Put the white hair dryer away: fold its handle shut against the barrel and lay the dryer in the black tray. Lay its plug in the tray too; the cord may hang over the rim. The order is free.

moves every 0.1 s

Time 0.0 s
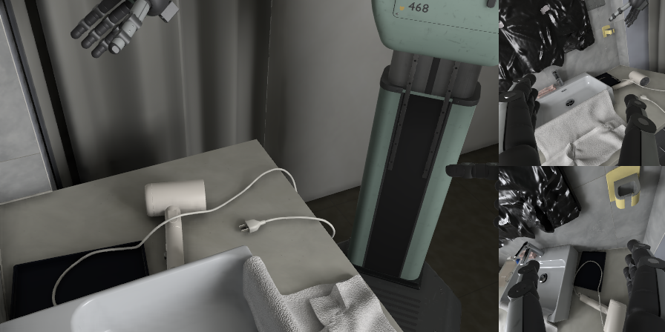C540 R444597448440549437448535578126t500425645i523574647m500574647r477574647e529511460 L580617384400507493497541591126t500576645i523426647m500426647r477426647e708633435

R500499501 L500499501
Rt500498499i500503499m500503499r500503499
Rt500490494i500510495m500510495r500510495
R500500502t500481487i500520489m500520489r500520489
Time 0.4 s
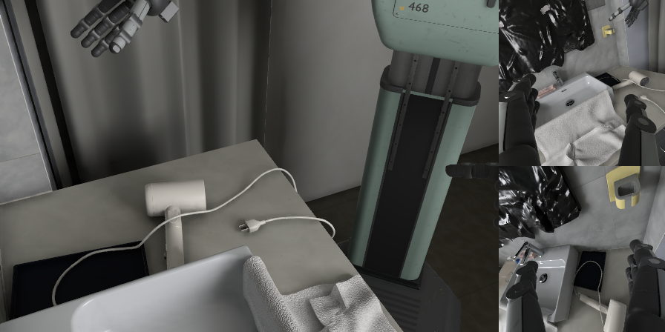C540 R444597447440550438448535578126t500423644i523577646m500577646r477577646e529511460 L580617384400507493497541591126t500576645i523426647m500426647r477426647e708633435

Rt500476482i500524484m500524484r500524484
Rt500480484i500520486m500520486r500520486
hold
hold
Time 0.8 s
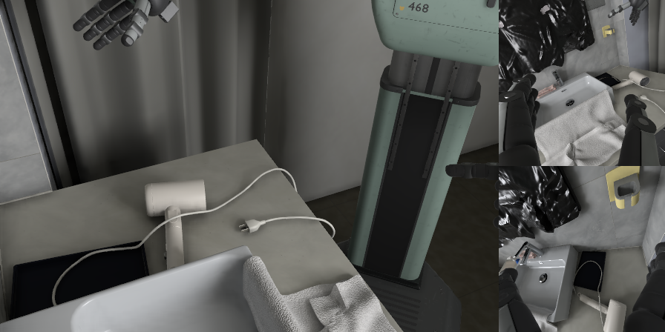C540 R444597448440550438448535578126t500400627i523601630m500601630r477601630e529511460 L580617384400507493497541591126t500576645i523426647m500426647r477426647e708633435

hold
hold
R500501501 L500501502
R500505501e501507499 L500505502e499506499
R500511502e501513499 L500511501e499513499
